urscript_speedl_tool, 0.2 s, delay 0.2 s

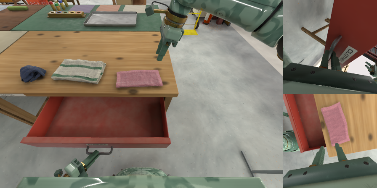R 76 277 398, -23 97 0, 1 0 100, 35. L -217 597 67, 50 40 77, 0 -89 46, 10. Base. Head 0 54. Camera 1287, 0 82 58, 100 0 0

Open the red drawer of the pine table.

speedl(in_tool([0.000, 0.000, 0.000, 0.00, 0.00, 0.00]), a=5) # right
rq_move(175) # right
speedl(in_tool([-0.004, -0.004, -0.007, 0.00, 0.00, 0.00]), a=5) # left
rq_move(255) # left
set_base([0.000, 0.000, 0.00])
set_head([0.00, 0.00])
